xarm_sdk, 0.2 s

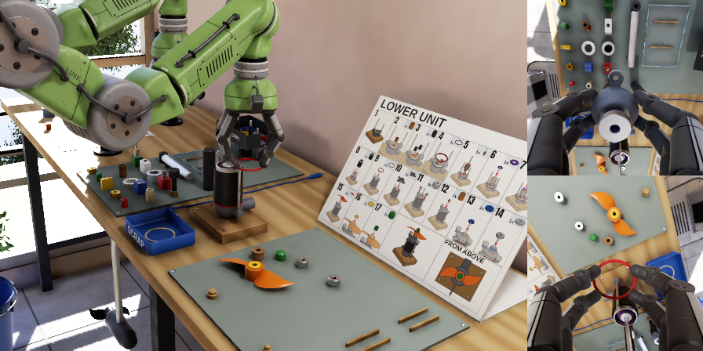R 544 -82 190, 0 0 -100, -92 38 0, 35, tips 19 -25 146, 18 26 147, -18 26 147, -18 -27 147. L 550 239 221, 0 1 -100, 100 1 0, 42, tips 18 29 146, 18 -29 147, -18 -30 147, -18 30 147. Base. Camera 20 -906 555, 52 77 -38, 84 -55 4
right.set_servo_cartesian([543.6, -82.1, 190.0, 179.9, 0.0, -112.5])
right.set_gripper_position(236)
right.move_thumb(19.2, -24.6, 146.1)
right.move_index(18.4, 26.4, 146.8)
right.move_middle(-18.4, 25.6, 146.7)
right.move_ring(-18.4, -27.1, 147.2)
left.set_servo_cartesian([549.6, 238.7, 221.0, 179.8, -0.4, 90.5])
left.set_gripper_position(286)
left.move_thumb(18.5, 29.0, 146.3)
left.move_index(18.4, -29.4, 146.7)
left.move_middle(-18.4, -30.4, 146.6)
left.move_ring(-18.4, 30.1, 146.7)
base.move(0.0, 0.0, 0.0)

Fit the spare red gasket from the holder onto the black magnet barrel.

right.set_servo_cartesian([554.8, -28.2, 217.4, 179.9, -0.1, -100.9])
right.set_gripper_position(137)
right.move_thumb(18.8, -17.2, 143.9)
right.move_index(18.4, 14.2, 143.2)
right.move_middle(-18.4, 13.5, 143.2)
right.move_ring(-18.4, -14.2, 144.0)
left.set_servo_cartesian([549.6, 238.7, 221.5, 179.8, -0.4, 90.5])
left.set_gripper_position(186)
left.move_thumb(18.6, 20.5, 144.5)
left.move_index(19.4, -16.4, 143.7)
left.move_middle(-17.4, -16.4, 143.6)
left.move_ring(-17.4, 17.0, 143.5)
base.move(0.0, -0.2, 0.0)
